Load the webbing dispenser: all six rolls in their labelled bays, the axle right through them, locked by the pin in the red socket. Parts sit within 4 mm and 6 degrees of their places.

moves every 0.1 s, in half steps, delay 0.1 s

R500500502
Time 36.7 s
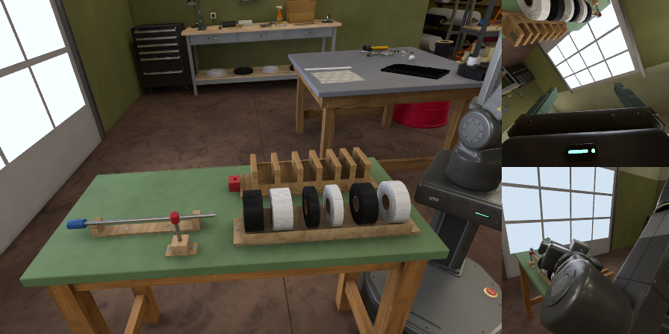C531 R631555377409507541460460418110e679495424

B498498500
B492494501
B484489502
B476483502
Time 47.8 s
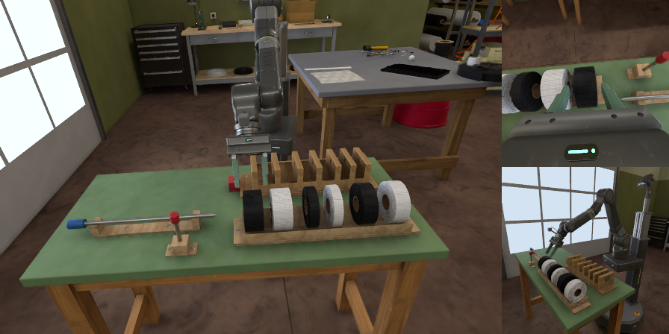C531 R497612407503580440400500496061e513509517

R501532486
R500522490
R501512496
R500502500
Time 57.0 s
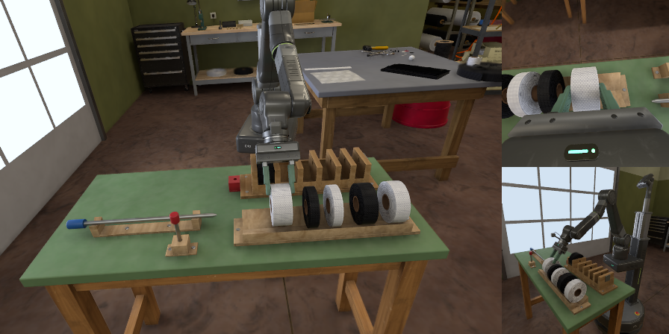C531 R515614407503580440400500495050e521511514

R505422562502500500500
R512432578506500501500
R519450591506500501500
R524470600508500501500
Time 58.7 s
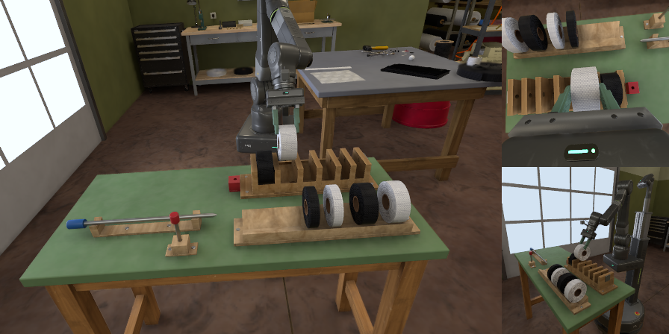C531 R525598460502587450400500496050e518491562

R500516500500498500500
R500522502
R500530502
R500536502
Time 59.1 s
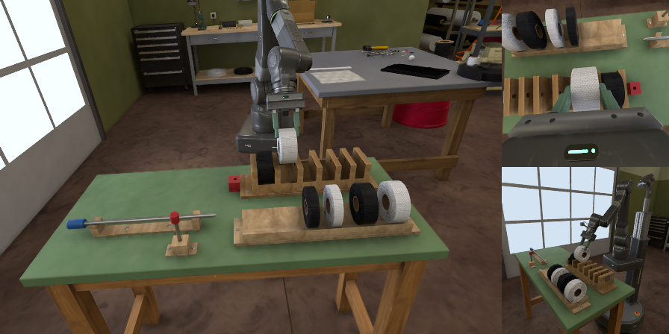C531 R525602459503587450400500495050e519492559

R500540502
R498542502
R498542502
R498538502
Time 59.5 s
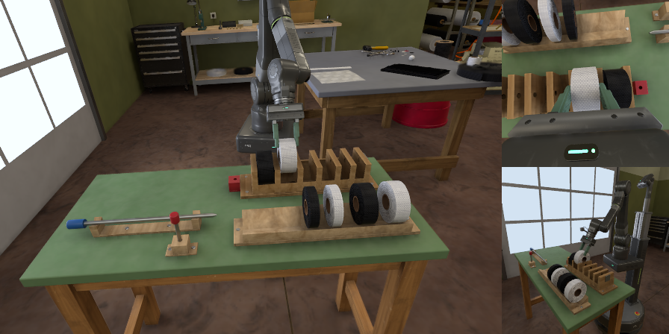C531 R525611459502587450400500495050e521494552

R500530502
R500524502
R500512502
R500502502
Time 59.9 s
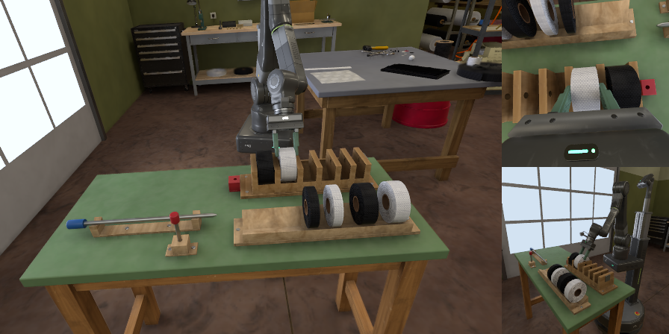C531 R525618459502587450400500495050e522496545

hold
R500498502
hold
R500500502500500500510
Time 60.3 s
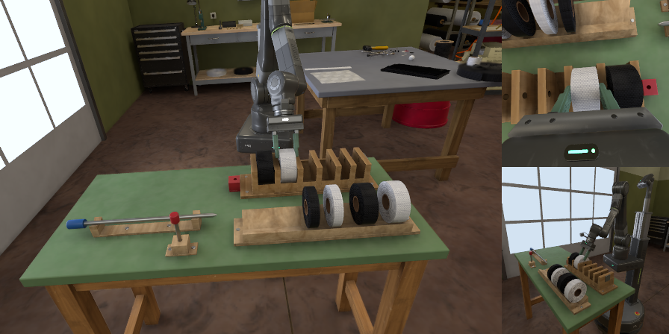C531 R525619459502587450400500495050e522496545

R500500502500500500507
hold
hold
hold
hold
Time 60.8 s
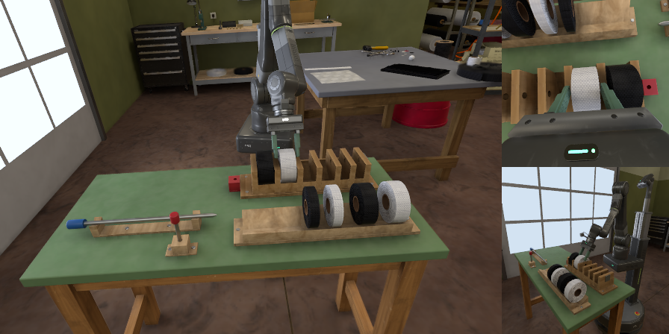C531 R525619459502587450400500495057e522496545

R498496498
R499484484
R502468468
R508452449
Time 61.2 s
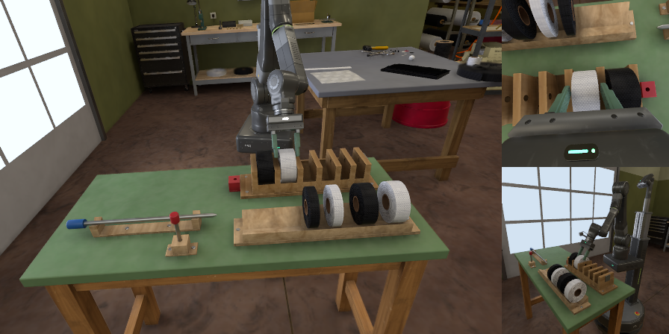C531 R525617457502587450400500495057e522496545

R516444436
R541456432498500500500
R569472438496500499500
R589488450494502499500
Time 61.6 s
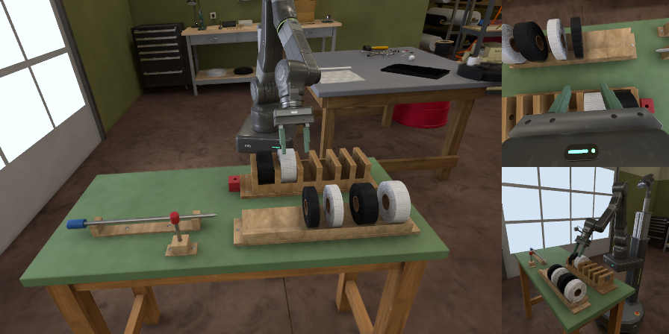C531 R532607443503586449400500495057e524496544

R595498459494502499500
R599504462494500501500
R599504462494498501500
R597504461492500499500
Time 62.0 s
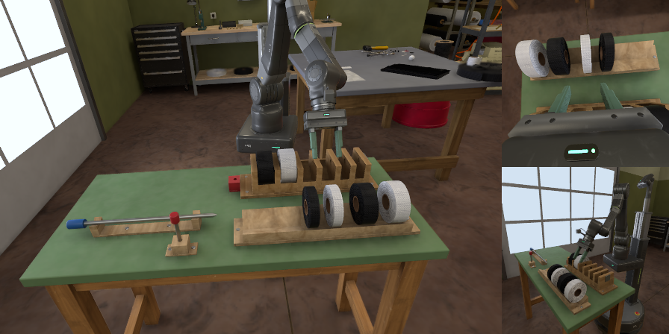C531 R553607433502584446400499496057e533500536

R597502461492500499500
R597502461494500499500
R595502461494500499500
R587502459494498499500
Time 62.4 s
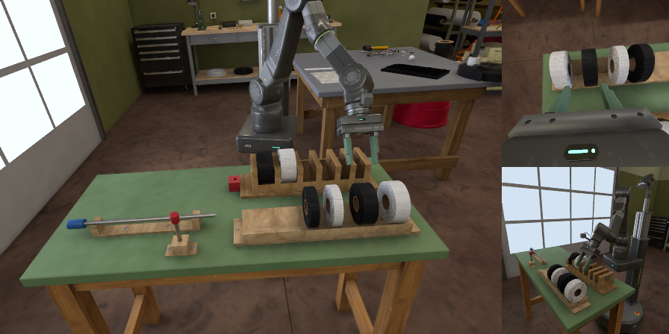C531 R575608424502582442400499496057e544507529

R574502461
R546500462496500499500
R520498467
R503498482
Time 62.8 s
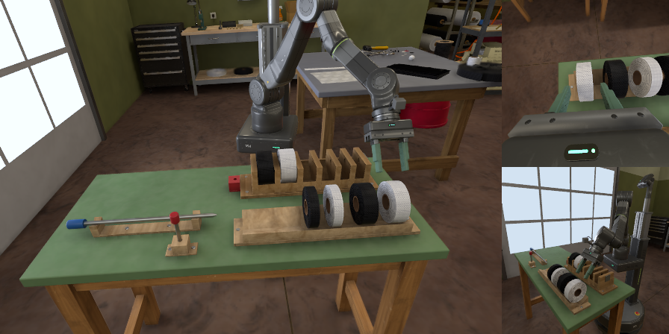C531 R589608415502580440400499496057e553514522

R499498496
R498496502
hold
hold
hold
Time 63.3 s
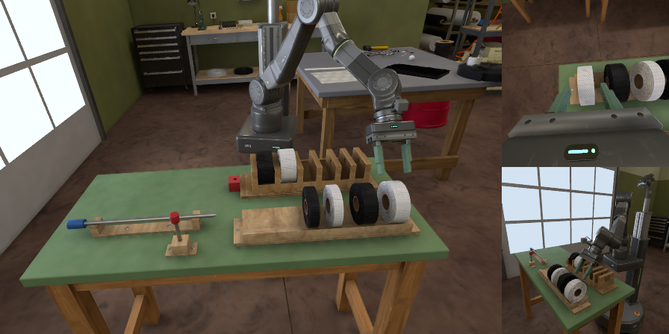C531 R589608414502580440400500495057e554516521

hold
R498496502
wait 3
R499512496500500500492
R498526489
R499534484
R499536484
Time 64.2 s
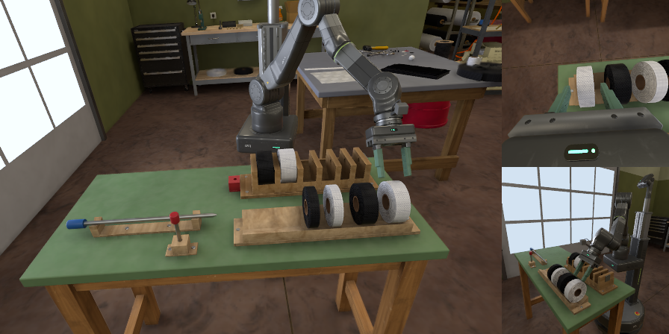C531 R589611412502580440400499496051e554518519

R499530486
R500520490
R499510496
hold
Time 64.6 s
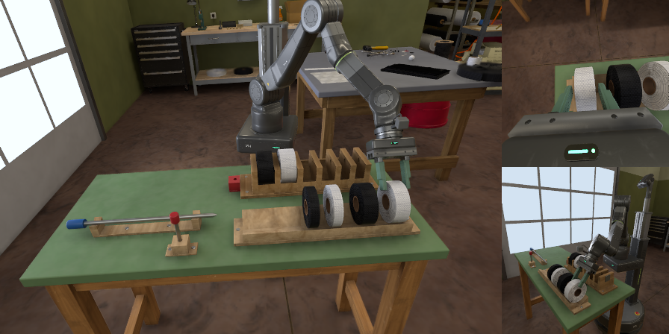C531 R589618409502580440400499496049e556522514

hold
hold
R500498502500500498482
hold
hold
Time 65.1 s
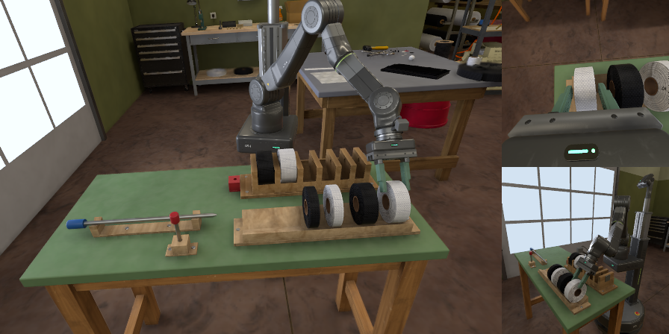C531 R589619408503580440400500496049e556522514

hold
hold
hold
hold
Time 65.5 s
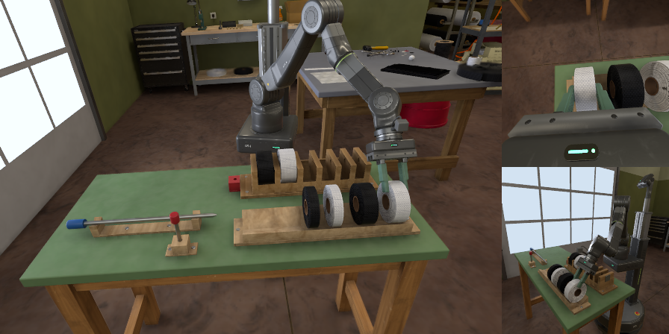C531 R589619408503580440400500496038e556522514

hold
R497486507500500500490
R497468516
R496446530
R494428542
R484424554
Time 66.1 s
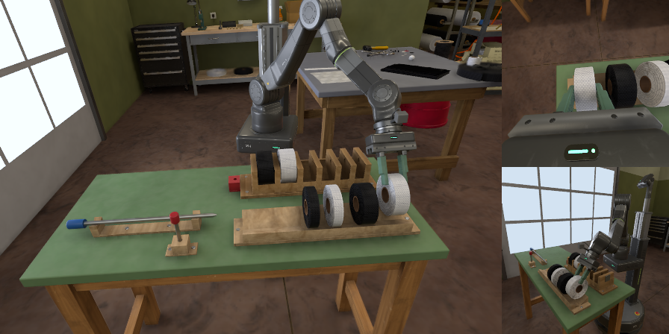C531 R589613411503580440400500496038e554518518

R467432565504500501500
R449450574506500501500
R437470578506500501500
R430484578508500500500
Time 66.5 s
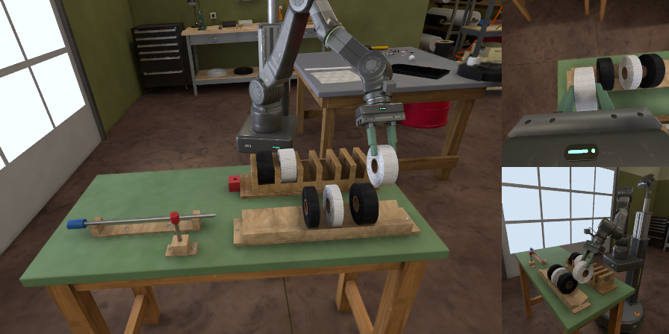C531 R582599425503581442400500495038e546506532

R426490578508502500500
R426492578508502501500
R428492578508500501500
R437496578508500500500
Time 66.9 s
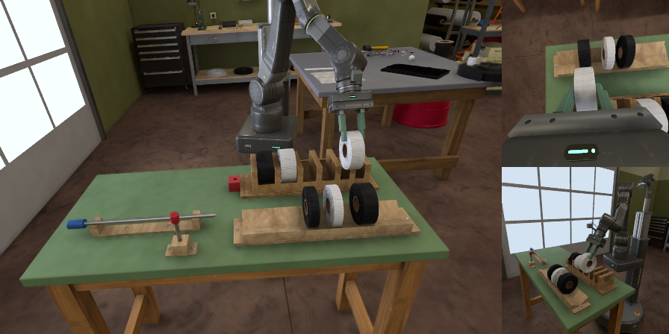C531 R567596442502584446400500496038e535498545

R451502576
R469508565504500501500
R485510546
R495508526
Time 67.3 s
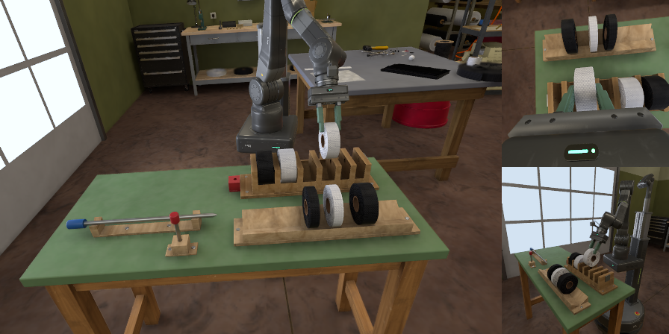C531 R556596458503586450400500495038e527493557

R500504512
R499500504
hold
hold
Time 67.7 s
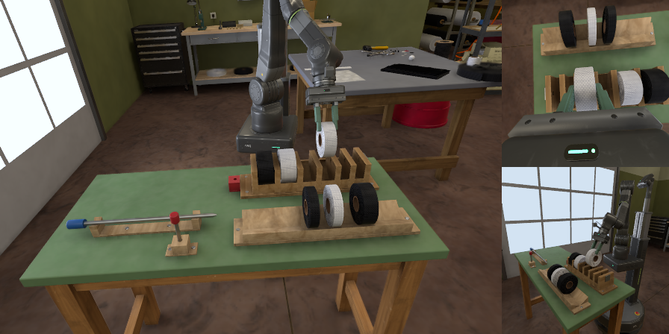C531 R555598461502587450400500496038e526493559

hold
hold
R500500500
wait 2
R498498500
hold
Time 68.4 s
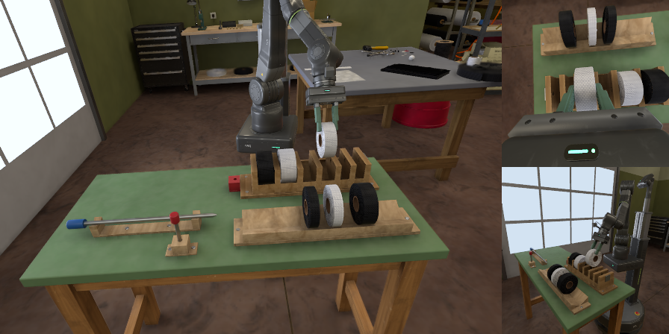C531 R555598461502587450400500496038e526493558

R498500502
R500504502
R500510500
R500516500
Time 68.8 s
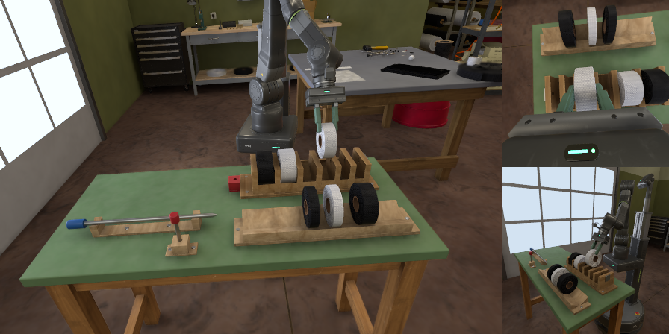C531 R556599461502587450400500496038e527493558

R498522502
R498530502
R498536502
R500540502
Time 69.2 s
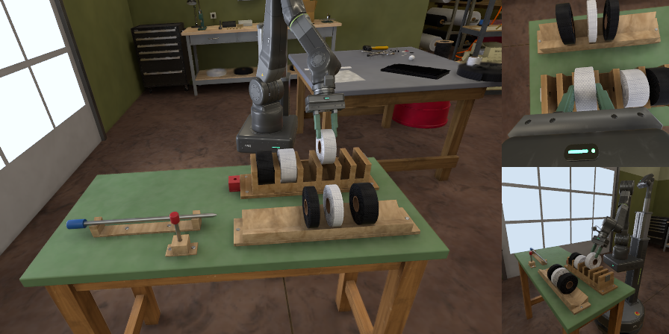C531 R555605461502587450400500496038e528494555

R500542502
R500542502
R498538500
R498532500498500500500
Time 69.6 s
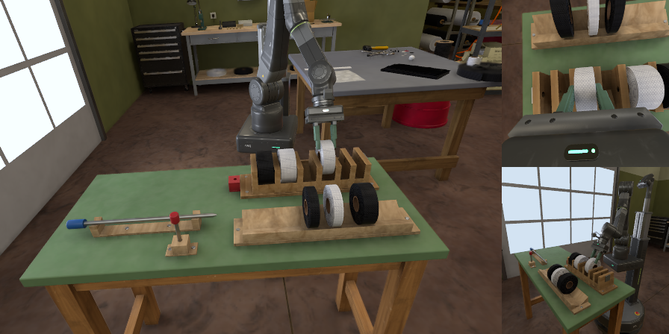C531 R556614461502587450400500496038e532496548

R498524502
R497512504
R500502502
hold
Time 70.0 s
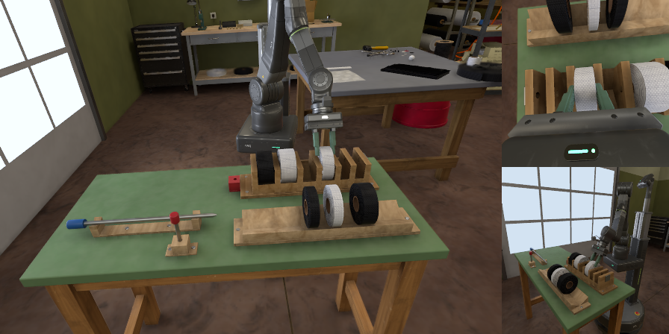C531 R555619461502586450400500496038e534498544

hold
R500500500500500500511
hold
hold
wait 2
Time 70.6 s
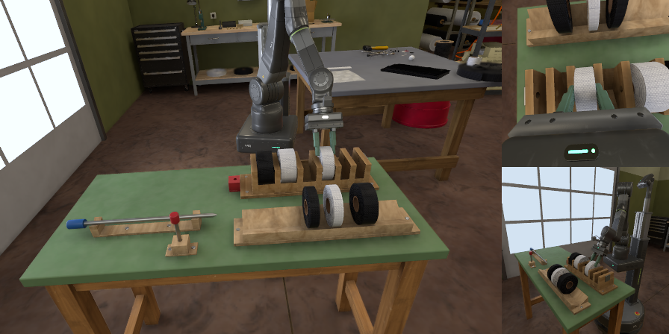C531 R555619461502586450400500496041e534498544

R498498502
R497490493
R498476477
R502462458
